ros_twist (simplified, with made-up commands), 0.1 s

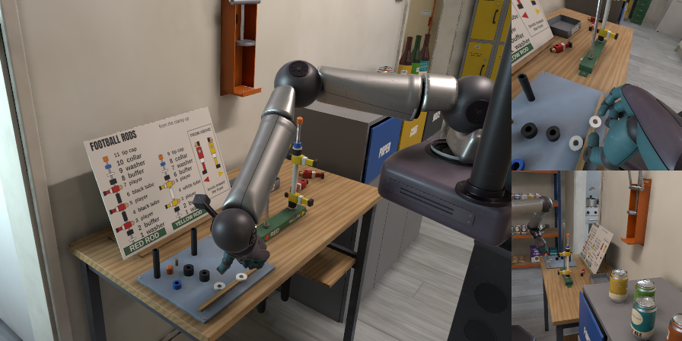R 320 396 62, 41 8 -91, 19 -98 0, 16, tips 17 25 107, 17 69 107, 6 43 74, -10 40 66, -22 39 60. Base. Camera -320 894 652, 69 -60 -41, -64 -77 4

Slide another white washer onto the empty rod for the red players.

twist: {linear: {x: 0.007, y: 0.024, z: -0.039}, angular: {x: 0.00, y: 0.00, z: 0.00}}
gripper: {position: 0.016}
thumb: {thumb_x: 0.000, thumb_y: 0.000, thumb_z: 0.000}
index: {index_x: 0.000, index_y: 0.000, index_z: 0.000}
middle: {middle_x: 0.000, middle_y: 0.000, middle_z: 0.000}
ring: {ring_x: 0.000, ring_y: 0.000, ring_z: 0.000}
little: {little_x: 0.000, little_y: 0.000, little_z: 0.000}
cmd_vel: {linear: {x: 0.000, y: 0.000}, angular: {z: 0.00}}
